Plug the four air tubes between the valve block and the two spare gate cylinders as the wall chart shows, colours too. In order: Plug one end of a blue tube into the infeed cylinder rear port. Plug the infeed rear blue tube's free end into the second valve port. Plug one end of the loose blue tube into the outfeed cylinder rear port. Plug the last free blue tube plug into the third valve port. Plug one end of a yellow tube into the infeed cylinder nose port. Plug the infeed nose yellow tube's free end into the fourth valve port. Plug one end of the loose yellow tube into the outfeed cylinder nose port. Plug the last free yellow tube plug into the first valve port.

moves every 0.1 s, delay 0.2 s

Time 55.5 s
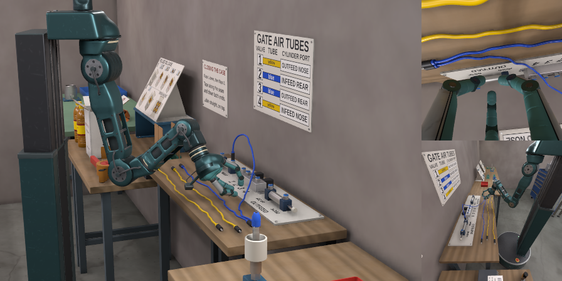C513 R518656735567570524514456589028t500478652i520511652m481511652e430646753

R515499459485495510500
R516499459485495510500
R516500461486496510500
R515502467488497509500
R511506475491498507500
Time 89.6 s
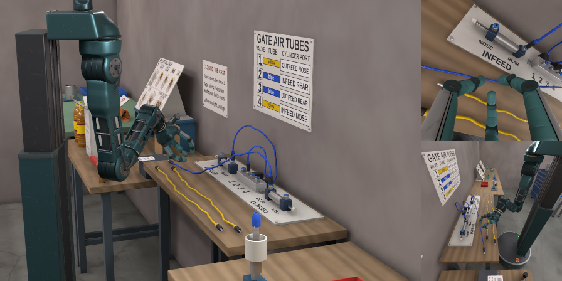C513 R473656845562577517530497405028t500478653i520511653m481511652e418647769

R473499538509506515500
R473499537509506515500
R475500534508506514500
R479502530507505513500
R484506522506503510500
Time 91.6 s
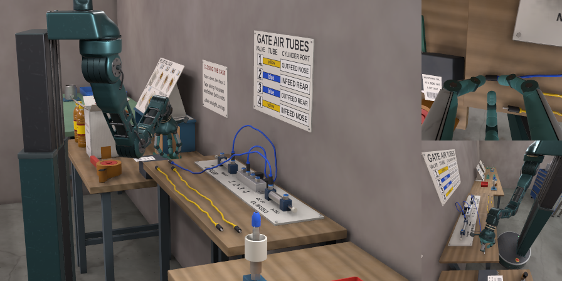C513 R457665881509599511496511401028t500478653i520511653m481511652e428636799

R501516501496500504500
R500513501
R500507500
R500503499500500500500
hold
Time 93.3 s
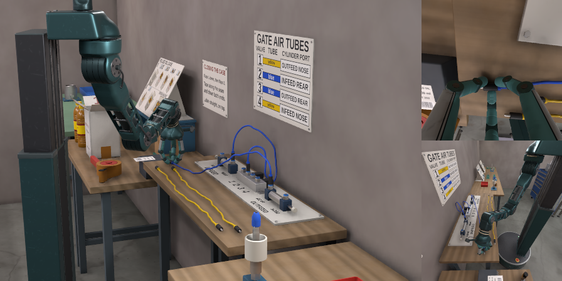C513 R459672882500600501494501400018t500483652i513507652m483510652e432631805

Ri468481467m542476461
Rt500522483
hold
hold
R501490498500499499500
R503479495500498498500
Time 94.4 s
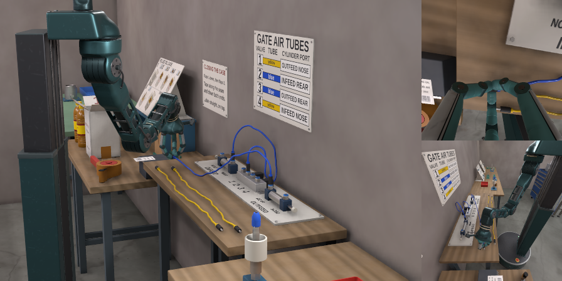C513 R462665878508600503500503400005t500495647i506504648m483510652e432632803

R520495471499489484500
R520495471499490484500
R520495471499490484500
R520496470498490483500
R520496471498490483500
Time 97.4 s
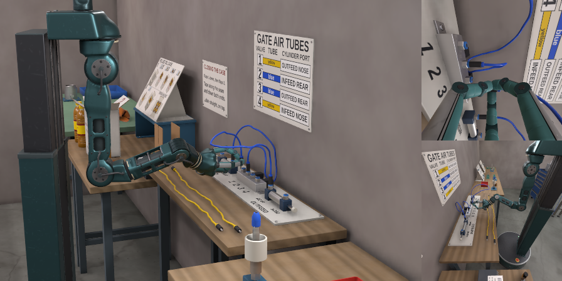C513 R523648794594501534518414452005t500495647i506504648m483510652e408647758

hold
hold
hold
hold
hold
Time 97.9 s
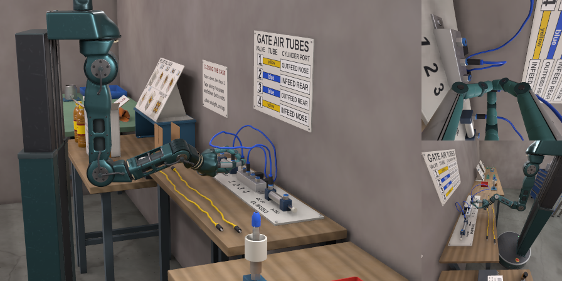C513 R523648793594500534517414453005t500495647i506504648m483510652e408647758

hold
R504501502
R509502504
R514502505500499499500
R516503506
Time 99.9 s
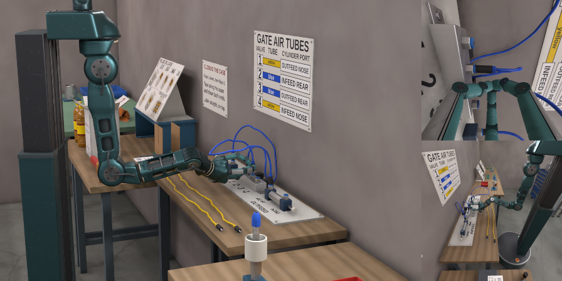C513 R533655797594499535516413453005t500495647i506504648m483510652e417647759

R498516500499500504500
R498517500499500504500
R498519500499500505500
R499518500
R501516502500499504500t500519485i469482469m539477465
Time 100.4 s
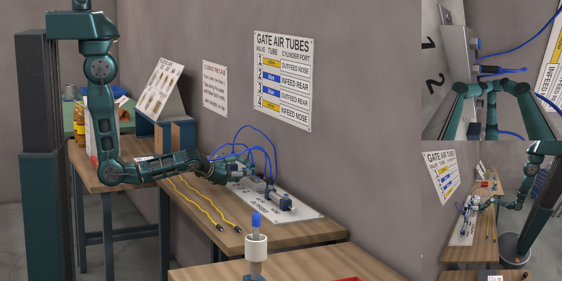C513 R532658797594502535518413454003t500496646i507504648m485509651e417647759

R502513503500499504500m539477464
Rt500518486i467481467m539477463
hold
hold
hold
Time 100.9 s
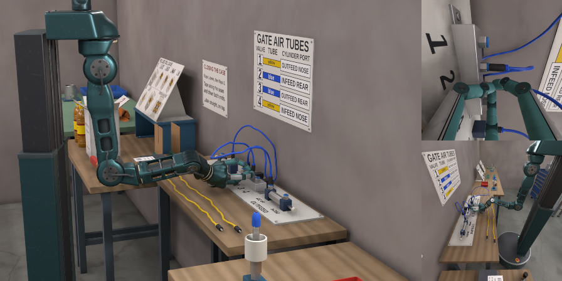C513 R532660796594503534520413454001t500499644i508504649m486508651e416647759

Rt500516487
R502502501500500500500
hold
Rt500515487i468481467
Rt500514487
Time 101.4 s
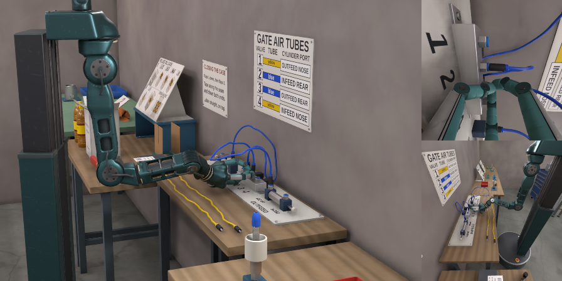C513 R532660796594503534519413454000t500500644i508505649m486508651e416647759

R502502502i468482467
Rt500512488i470483470m538478465
R501500502t500504495i479488482m530483477
R500499502t500487504i498499498m511494494
Rt500475508i514508505m495503501
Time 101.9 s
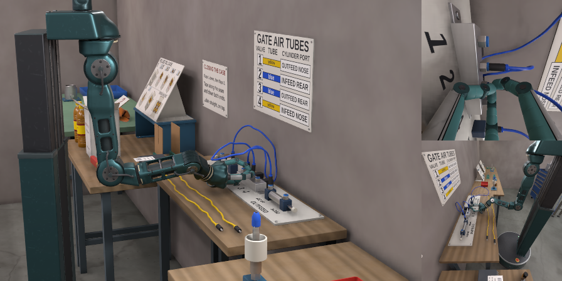C513 R532660796594503534519413454000t500500643i508505648m486508651e416647759

R500499501t500476508i517510506m493504501
Rt500481507i517510506m491505502
R501502501t500485506i507504502
R501499502t500486507i501500500m498501501
R501494502501500500500t500486507i497499499
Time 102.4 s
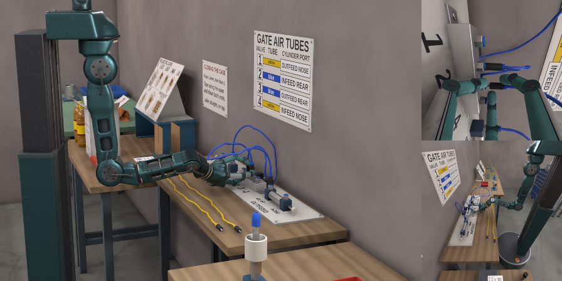C513 R531659796594503534519413454029t500482648i524514654m480512652e416647759

R503492503501500499500t500487506m501499500
R504494503501500498500i498499499
R503497502t500495502
Rt500499501i499499500
Rt500501500i498499500
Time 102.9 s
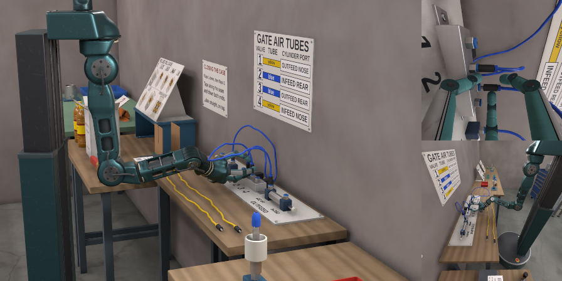C513 R532656796594501535519414453036t500470655i522513653m479512653e416647759

Rt500503499
Rt500504499
R501497500t500504498
R500492501t500504498
R500490501
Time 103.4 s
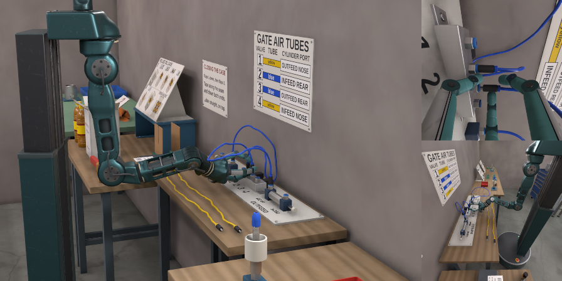C513 R532656797594501535518414453033t500473655i520512653m479512653e416647759

R501490501
R501493501
hold
hold
hold
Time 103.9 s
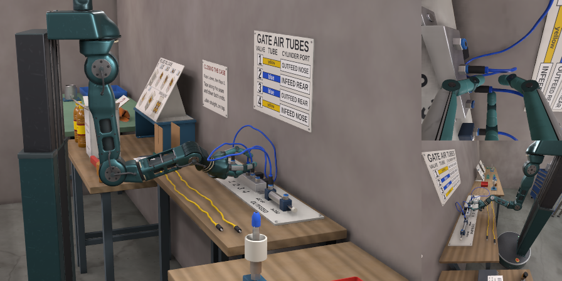C513 R533652797594501535518414453031t500476653i520512653m479512653e417647759

Rt500505500i495497500m505497500
Rt500506500
Rt500506500i495497500m505497500
Rt500506499i495497499m506497499
Rt500506499i495497499m501499499
Rt500505500i495497500
Rt500499500i496498500
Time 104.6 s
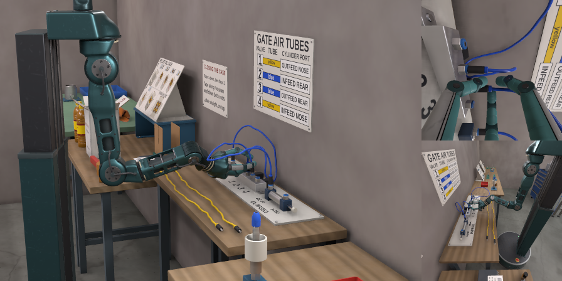C513 R533652797594501534518414453019t500483653i515509653m484509653e417647759

Rt500498500i496498500
Ri495497500
hold
Ri495497500
Ri495497500
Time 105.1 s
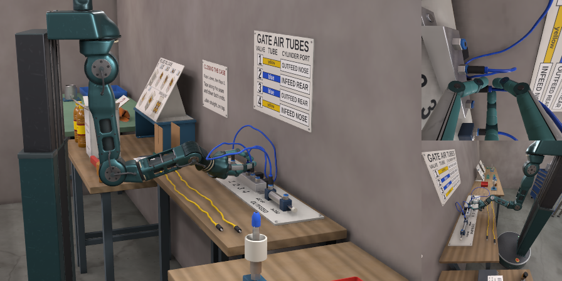C513 R533652797594501534518414453014t500484653i509505653m483510653e417647759

Ri494497499
Rt500504499i494497497m505497498
Rt500518491i477487482m523487486
Rt500530480i465480463m537479470
Rt500532476i460477454m542476461
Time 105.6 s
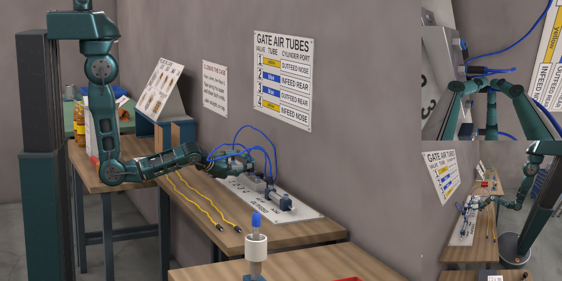C513 R533651797594501535518414453011t500484652i505503654m483510653e417647759

Rt500528479i464479458
Rm538478464
Rm534480466
hold
hold
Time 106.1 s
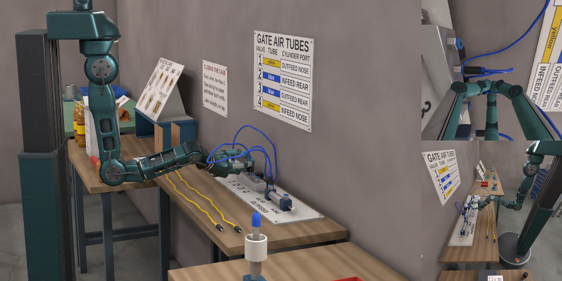C513 R533650797594500535517413453000t500491649i500500650m491505649e418647759

R498509499500500503500t500496503i504502502m495503503
R498512499499500504500t500498503
R498516499499500504500t500500503
R499517500499499504500t500503501
R500512501500500504500t500505500i499499500
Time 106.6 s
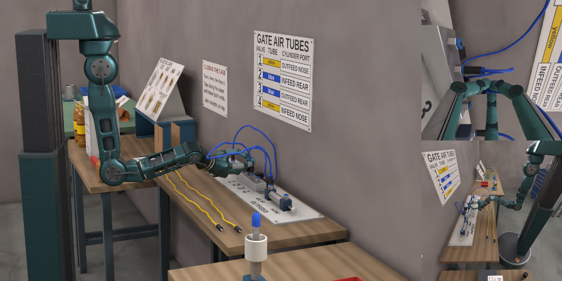C513 R533651797594501534518413453004t500488652i502501651m486508652e418647759

R499509500500500503500t500506500m503498499
R498508500499500502500t500506499
R498507500499500502500t500511493i485491490m516490491
R499507500t500527480i466480468m536479472
R499507500500500502500t500538465i455474443m549472448
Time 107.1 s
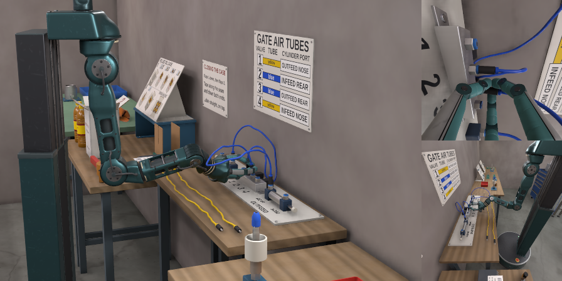C513 R533656797594506535522414454008t500492654i507504654m482511654e418647759

Rt500540462i455474437m549472443
Rt500539463i456474439m548472445
hold
hold
R498505500501500498500t500539464
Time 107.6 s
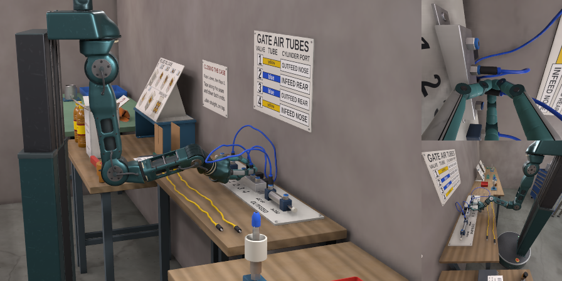C513 R534657797594506535523414454002t500494651i504502652m485509652e419647760

R500504501501500496500
R500502501500500499500
R499501502499499505500m545474447
R494500501m540477451
hold
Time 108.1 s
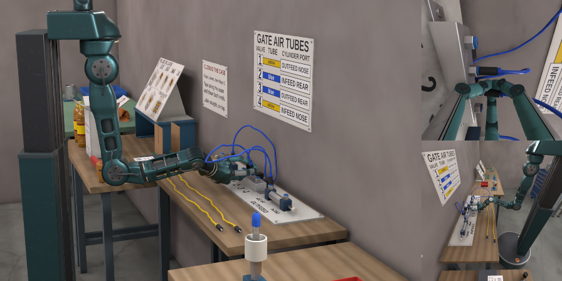C513 R536657797594503535520414453000t500494651i504502652m492504650e420647760

R493501500
hold
R498499500500500500500
hold
Rm538478452
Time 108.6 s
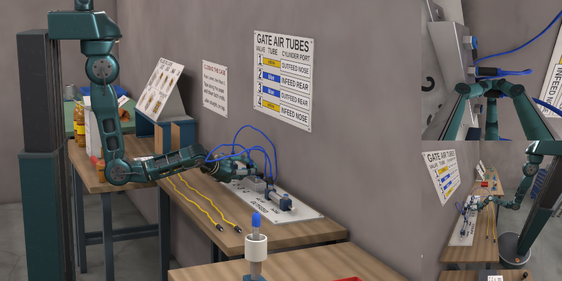C513 R536657798593507535524415454000t500494651i504502652m493504649e421647760

Rm538478453
hold
R499499500
Rt500538464
Rm537479453
Rt500537464i457475439m536479453
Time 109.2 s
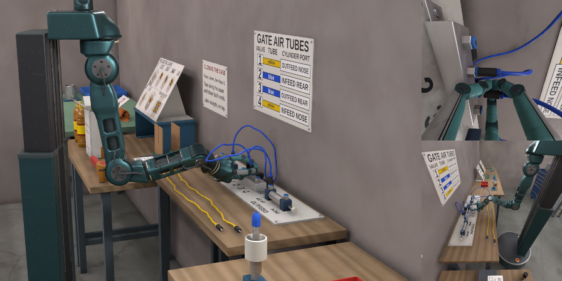C513 R537657798593507535524415454000t500494651i504502652m494503648e422647760

Rt500536465i458476441m535480454
Rt500525477i467481461m527485470
Rt500500494i494496489m504498493
Rt500481501i517510501m485509504
Rt500477503i520512503m482510505
Rt500476505
Rt500482505i510506503m491505503
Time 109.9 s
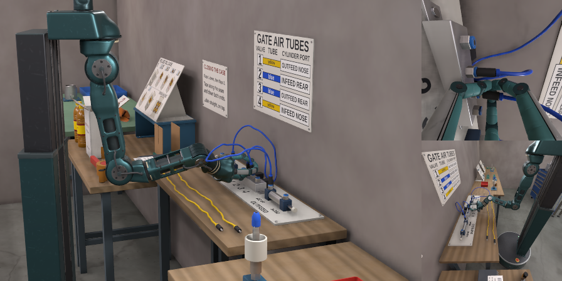C513 R537656798593507535524415454001t500491647i506504648m492505647e423647760

Ri502501501m498501501
Rt500490504
Rt500491504m502499500
R501506502t500492504i499499500
R495504500500501498500t500493504
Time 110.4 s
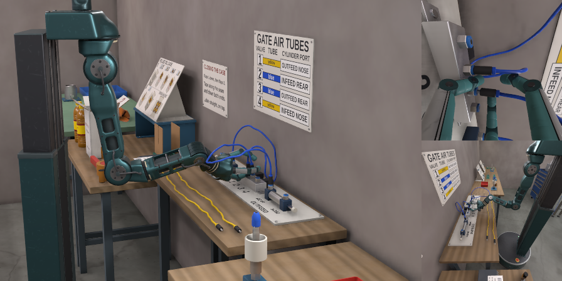C513 R536655797593507536524415454035t500475652i523513653m477513652e422647760

R490502499500501496500t500494503i499499500
R490502498500501495500t500496502
R494501498500500495500t500498500m501499500
Rt500501499i499499499
R500500499t500502499
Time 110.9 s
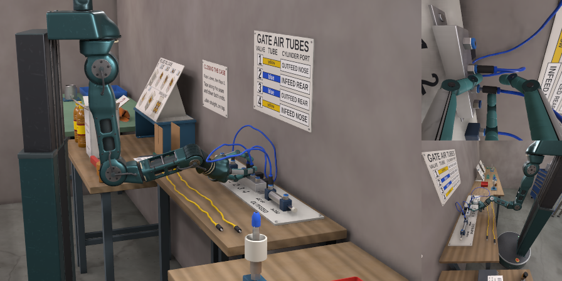C513 R533656797594503535521414453036t500471655i522512653m478513652e418647759

R501500500500501499500t500504499
R500500500t500504498
Rt500504498
hold
hold
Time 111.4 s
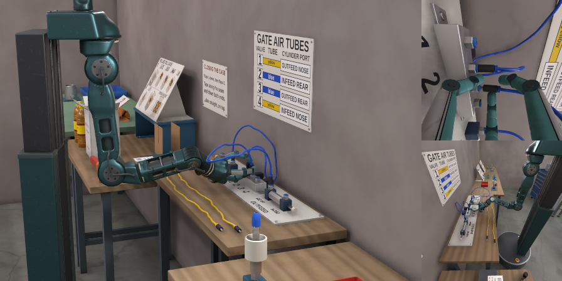C513 R532656796594501534518414453032t500475653i520512652m479512652e416647759

R500496500
R500492500
R500489500
R500490500
R500494500
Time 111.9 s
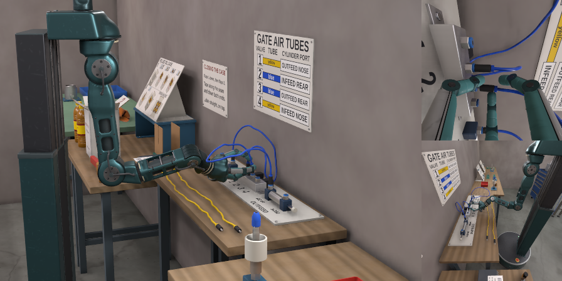C513 R532654796594501534518414453031t500476652i520512652m479512652e416647759

hold
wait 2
Rt500505500i496498500m503498500
hold
Rt500505500
Rt500505500i496498500m503498500
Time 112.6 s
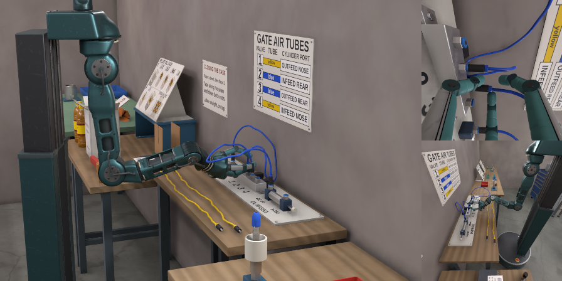C513 R532652796594501534518414453030t500477652i520512652m480512652e417647759

Rt500505500i496498500m503498500
Rt500505500i496498500m504498500
Rt500505500i496498500m499500500
Rt500499500i496498500
Ri496498500
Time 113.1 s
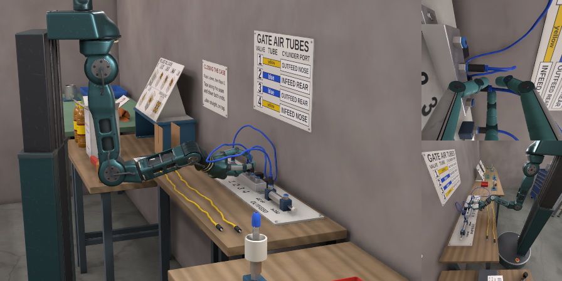C513 R532652796594501534518414453017t500485653i514508652m483510653e417647759

Ri496498500
Ri496498500
Ri496498500
Ri496497500
Rt500501500
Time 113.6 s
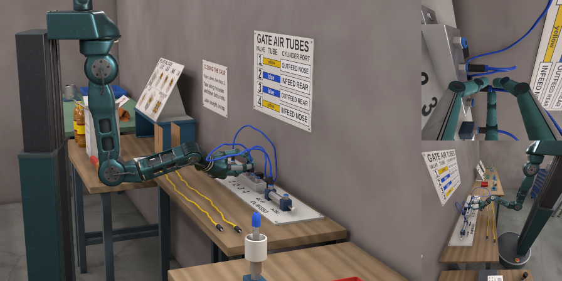C513 R532652796594501534518414453015t500484653i509505652m482510652e417647759

Rt500515493i484491489m517490491
Rt500528483i470482472m533481476
Rt500534475i462478456m541476462
Ri465480459
R499504500t500527479i466480462m538478465
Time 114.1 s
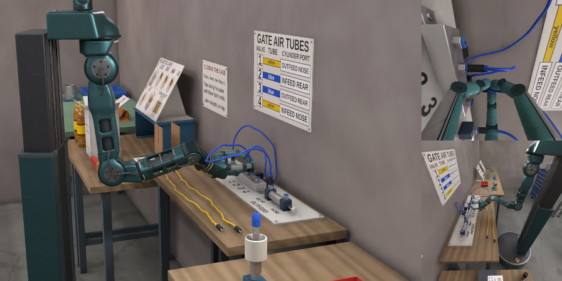C513 R532651796594501534518414453004t500491650i503502650m484509651e417647759

hold
hold
R499507500500499502500t500531474i463479455m541476458
R500511501500499503500t500534471i461478449m543475453
R500514501499500504500t500535470i461477448m543475452
